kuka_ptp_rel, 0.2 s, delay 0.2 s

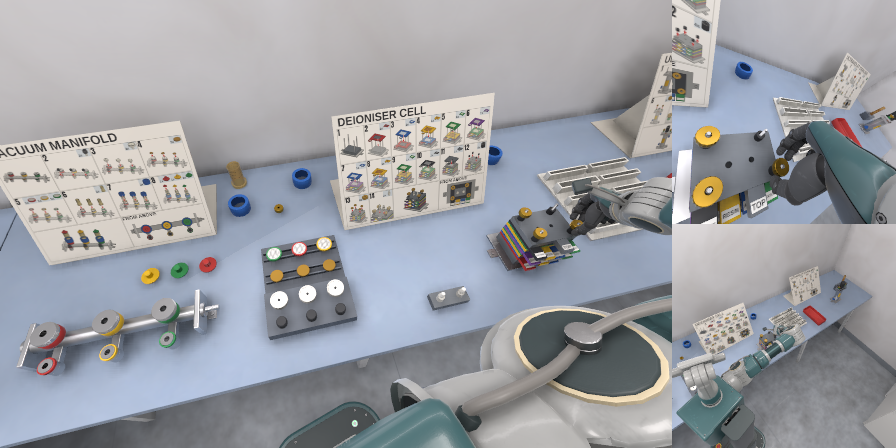R joints 53 111 -104 88 48 -15 79, 225 -714 133, 1 -1 -100, 56 -83 1, 30, tips 15 24 124, 24 69 125, 6 70 125, -10 40 66, -22 39 59. Torso joints 802. Base. Head -27 55. Camera 114 -40 713, 51 -25 -82, -45 -89 0

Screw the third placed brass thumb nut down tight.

PTP_REL {A1 0.11, A2 -0.06, A3 -0.05, A4 -0.03, A5 0.04, A6 -0.30, A7 0.29}
GRIP(25.2)
SET_thumb({thumb_x -0.1, thumb_y 3.9, thumb_z 0.0})
SET_index({index_x 0.7, index_y -5.6, index_z 0.7})
SET_middle({middle_x 0.0, middle_y -3.9, middle_z 0.0})
